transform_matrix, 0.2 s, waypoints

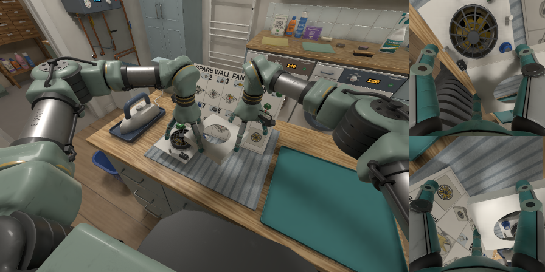R 574 61 129, 0 -1 -100, -43 90 -1, 142, tips 0 -82 147, 72 41 147, -71 41 147. L 485 250 129, -1 -1 -100, 100 -8 -1, 142, tips 0 82 146, 71 -41 147, -71 -41 147. Base. Head 22 45. Camera 102 32 568, 65 26 -71, 38 -93 0
right matrix: -0.904 -0.427 0.003 0.574 -0.427 0.904 -0.009 0.061 0.001 -0.010 -1.000 0.129; gripper: 0.142; thumb: 0.000 -0.082 0.147; index: 0.072 0.041 0.147; middle: -0.071 0.041 0.147
left matrix: 0.082 0.997 -0.006 0.485 0.997 -0.082 -0.006 0.250 -0.006 -0.005 -1.000 0.129; gripper: 0.142; thumb: 0.000 0.082 0.146; index: 0.071 -0.041 0.147; middle: -0.071 -0.041 0.147
base: 0.000 0.000 0.000
head: 0.385 0.787

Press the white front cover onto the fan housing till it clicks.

right matrix: -0.904 -0.428 0.000 0.572 -0.428 0.904 -0.007 0.065 0.003 -0.006 -1.000 0.129; index: 0.066 0.047 0.147; middle: -0.066 0.045 0.147
left matrix: 0.081 0.997 -0.002 0.486 0.997 -0.081 -0.008 0.248 -0.008 -0.001 -1.000 0.130; thumb: 0.000 0.082 0.147; middle: -0.074 -0.035 0.147
base: 0.002 0.008 0.019
